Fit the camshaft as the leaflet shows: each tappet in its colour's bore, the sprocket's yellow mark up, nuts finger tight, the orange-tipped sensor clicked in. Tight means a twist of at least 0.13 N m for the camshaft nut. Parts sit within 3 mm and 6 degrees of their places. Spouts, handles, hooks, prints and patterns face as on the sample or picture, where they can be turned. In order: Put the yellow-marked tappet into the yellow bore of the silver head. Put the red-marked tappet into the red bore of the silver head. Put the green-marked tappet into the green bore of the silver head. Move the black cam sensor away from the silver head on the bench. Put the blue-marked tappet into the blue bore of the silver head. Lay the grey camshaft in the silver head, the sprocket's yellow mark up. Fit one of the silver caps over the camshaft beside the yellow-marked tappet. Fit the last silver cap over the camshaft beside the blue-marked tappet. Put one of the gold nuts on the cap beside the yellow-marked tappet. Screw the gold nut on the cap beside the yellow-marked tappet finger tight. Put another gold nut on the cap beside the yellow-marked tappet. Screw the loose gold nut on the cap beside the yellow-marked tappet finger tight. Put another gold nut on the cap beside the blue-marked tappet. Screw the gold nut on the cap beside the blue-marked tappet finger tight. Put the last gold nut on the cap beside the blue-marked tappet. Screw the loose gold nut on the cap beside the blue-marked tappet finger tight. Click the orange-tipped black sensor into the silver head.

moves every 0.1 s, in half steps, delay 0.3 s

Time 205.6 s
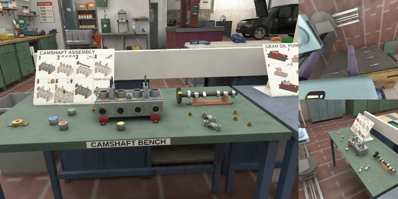C520 R432499314507599512600492503072e346444310

hold
B500498500
B500492500
B500483500
B500474500
B500467500
B500460501
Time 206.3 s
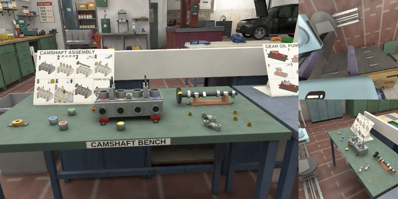C520 R433499314508599512600492503072e347444310

B500453501
B500448500
B500443500
B501439500
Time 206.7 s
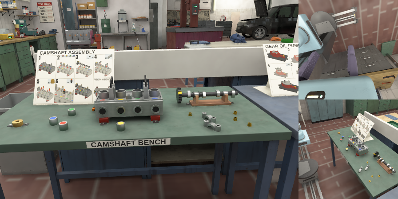C520 R450499315508599512600492503072e361444310

B501435501
B499434501
B499433501
B501432500
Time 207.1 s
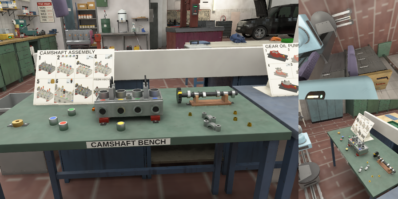C520 R475499317508599512600492503072e386444312

B501433500
B499436500
B499438501
B501443501
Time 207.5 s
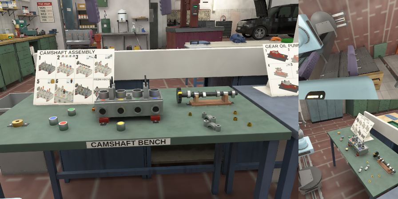C520 R505499318507599511600492503072e416444313

B501447501
B499452500
B499459500
B500467500
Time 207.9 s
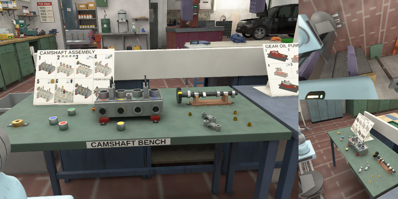C520 R532499320507599512600492504072e443444315

B500474500
B500482500
B500490500
hold
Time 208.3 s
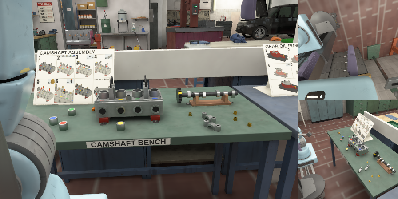C520 R549499321507599512600492504072e461444315

hold
hold
hold
hold
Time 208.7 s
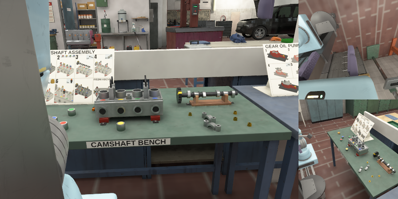C520 R552499321507599512600492504072e467444316

R487512519501494502474
R473526541500490504500
R459536560501486506500
R451542571501482508500
R447546577504480509500
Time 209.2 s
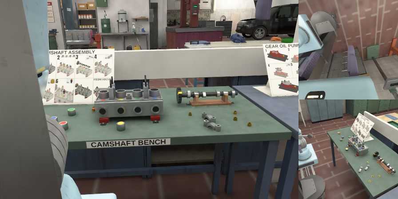C520 R551500322507599512600493505070e466444316

R448548579504478509500
R449548576504480509500
R447548577504480509500
R446548579504480509500
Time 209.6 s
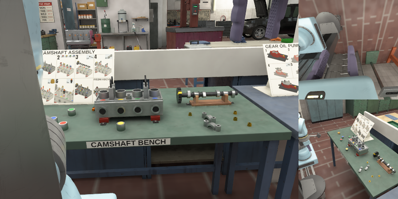C520 R543508335501599513599497516046e462444316

R448548579504480509500
R448546579506478508500
R447546577506480508500
R447546577508480507500
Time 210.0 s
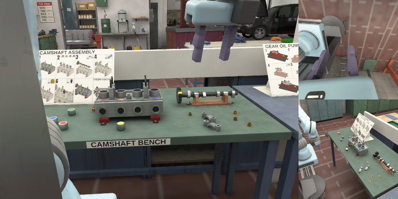C520 R530520354491598516594504533046e462444318

R447548577508480507500
R449548576508480507500
R448546579508480507500
R448546579508480507500
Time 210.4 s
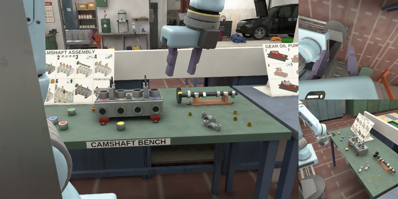C520 R518530371482597518588507547046e465444323

R448546579508480507500
R449546576510482508500e538518544
R449546576510482508500e539520548
R450546578510482507500e537524553
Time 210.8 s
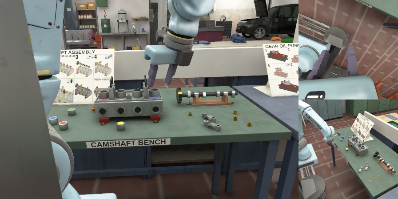C520 R506541389474595520579509561046e471446331

R449546580511480506500
R448546579512480508500
R450546578512482508500
R448546579511482506500
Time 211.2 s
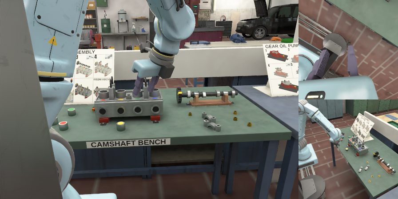C520 R495551406466592522569509572046e479451342

R450544578511482506500
R451544575512484508500
R455542571511486506500
R462534557511488504500
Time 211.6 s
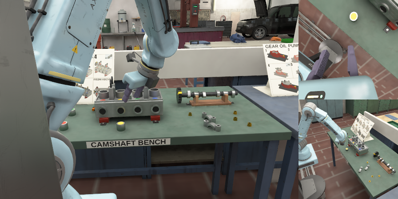C520 R484562423458588524558506581046e486459356

R473524541508490503500
R489510520
hold
hold
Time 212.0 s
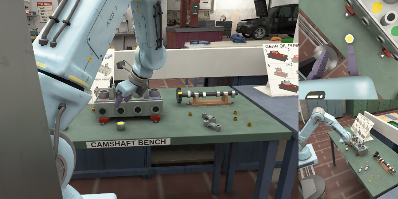C520 R473571438452584525548501588046e490468369

hold
R498524505e518518511
R498550510e527536525
R497568512501500502500e527546536
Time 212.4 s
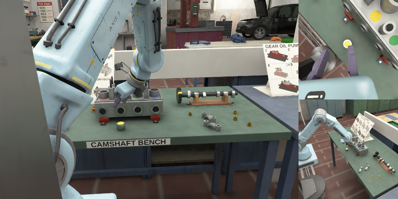C520 R472572440451583525546500589046e491470371

R494572511e524550538
R497558508e520542528
R497542503e515530518
R497530499e512520512
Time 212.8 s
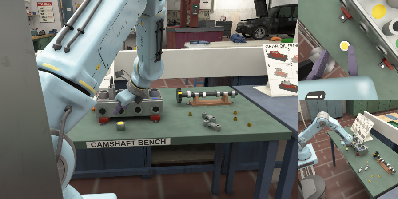C520 R471581442450583526546500589046e495476376

R499524498e510516508
R501514497
hold
hold
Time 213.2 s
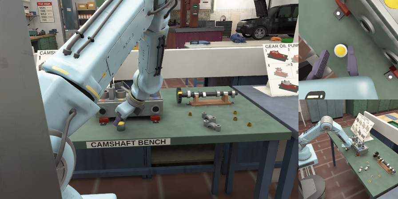C520 R470592443450583526546500589046e499484381

hold
R497498499500500500479
R497498497
hold
hold
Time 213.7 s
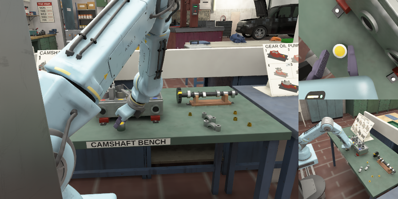C520 R470593443450583526546500589046e500485381

hold
hold
R500498500
R500492500500500500490
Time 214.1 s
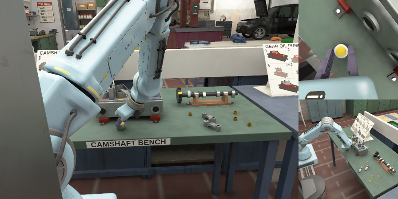C520 R470593442450583526546500589032e500485381

R499472503
R498448505
R498426519500496500500
R497410532500494500500
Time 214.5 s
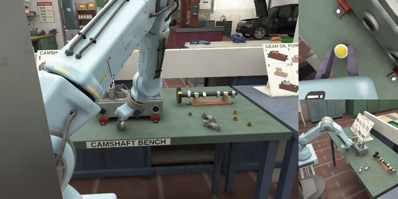C520 R470593442450583526546500589032e500484381

R496408544500494500500
R496410550500492500500
R495416557500492500500
R493418562500492500500
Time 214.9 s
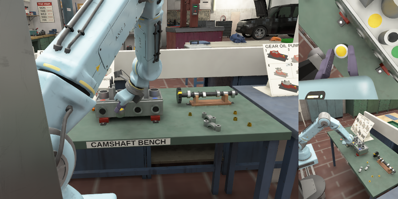C520 R470578447449583525544500590032e492476378

R494422564500490500500
R494430569500490500500
R495462571500490500500
R494494569502490499500e502556552
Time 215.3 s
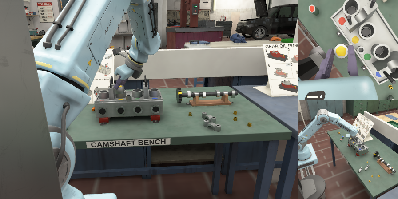C520 R469559459448583521538500592032e485473379

R496520548503494501500
R497530523501498502500
R499520507
hold
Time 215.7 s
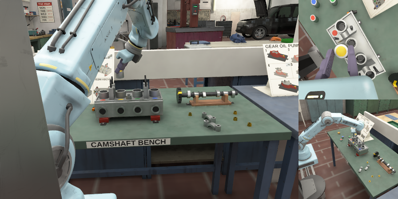C520 R468550474447583517531500595032e482482388

hold
R500500500
R500504500
R499522498
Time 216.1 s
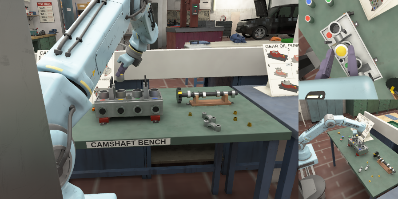C520 R467554477446583517530500595032e483486391

R499540498501500502500
R500544500
R500536500
R500522500
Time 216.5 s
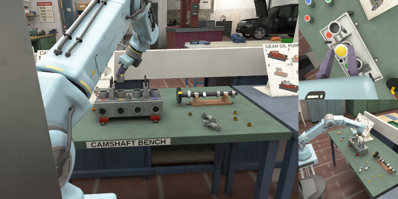C520 R467556477446583517530500595032e483486392

hold
hold
hold
R500500500
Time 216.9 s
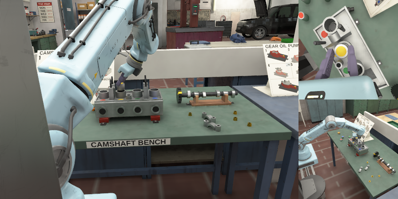C520 R467564477446582517530500595032e485489393

R497504499
R497506499
R500508500
R500510500
R500512500
